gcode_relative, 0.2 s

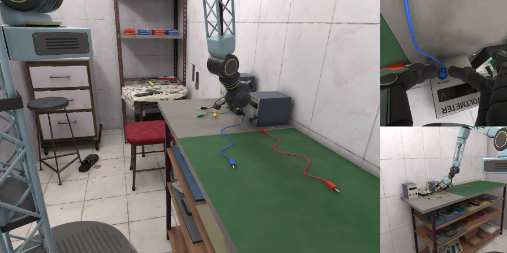R 720 -282 892, 61 1 -79, 33 91 27, 16, tips 0 -21 157, 30 98 175, 0 18 159, -30 101 174. Camera -101 -922 1242, 58 72 -37, 78 -62 2

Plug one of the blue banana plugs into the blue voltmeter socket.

G91 G1 X-24.6 Y7.4 Z14.7 A0.0 B-0.1 C1.5 S23.5
M100 (thumb) 0.0 1.6 0.3
M100 (index) 0.0 7.2 -5.4
M100 (ring) 0.0 4.5 -3.4
